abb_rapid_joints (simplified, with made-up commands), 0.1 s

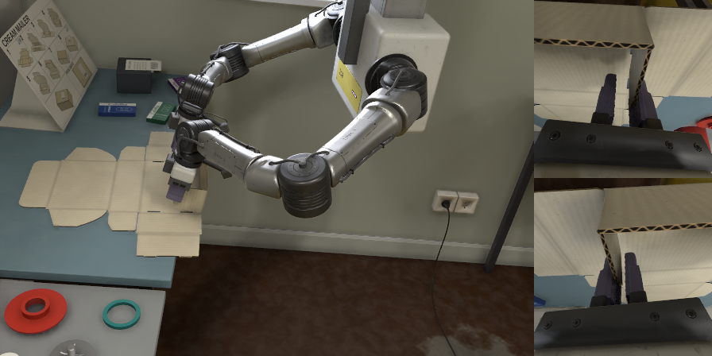R joints 60 16 -70 96 48 -97 66, 535 -8 58, 26 2 -97, -6 100 0, 9. L joints 74 44 -88 103 66 -74 48, 557 199 58, 25 -6 -97, 24 97 0, 19. Torso joints 265. Base. Camera 642 1431 965, -20 -80 -57, -98 18 10
T_ROB_R: MoveAbsJ [60.0,15.8,-70.0,96.1,47.7,-96.6,66.0], v10, fine, tool0;
T_ROB_R: g_MoveTo 9.4;
T_ROB_L: MoveAbsJ [74.5,44.0,-88.0,102.6,66.0,-73.5,47.6], v10, fine, tool0;
T_ROB_L: g_MoveTo 19.2;
Set_torso [264.9];
Set_base [0.0,0.0,0.0];

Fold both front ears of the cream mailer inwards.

T_ROB_R: MoveAbsJ [59.6,15.7,-69.3,95.7,47.2,-98.3,69.6], v50, fine, tool0;
T_ROB_R: g_MoveTo 24.2;
T_ROB_L: MoveAbsJ [74.2,44.2,-87.6,102.5,65.2,-74.5,51.7], v60, fine, tool0;
T_ROB_L: g_MoveTo 24.2;
Set_base [0.1,0.0,0.0];
